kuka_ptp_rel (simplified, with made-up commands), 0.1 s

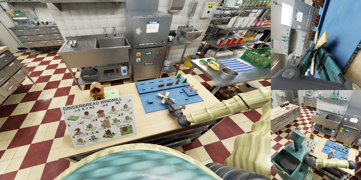R joints 107 63 15 128 -47 70 49, 631 -375 883, 98 11 -17, -17 -1 -99, 14. Torso joints 715. Base. Head -8 45. Camera 131 -12 1565, 70 -10 -71, -14 -99 0

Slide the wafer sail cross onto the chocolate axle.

PTP_REL {A1 -0.02, A2 -0.02, A3 0.02, A4 -0.05, A5 0.01, A6 -0.03, A7 0.05}
GRIP(0.0)
